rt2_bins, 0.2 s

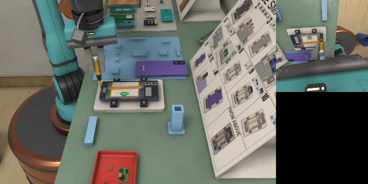R 374 -247 980, 0 0 -100, -86 -51 0, 15. Camera 679 -702 1364, -30 69 -66, 93 37 -3

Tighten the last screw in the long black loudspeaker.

0 128 128 126 128 128 130 255
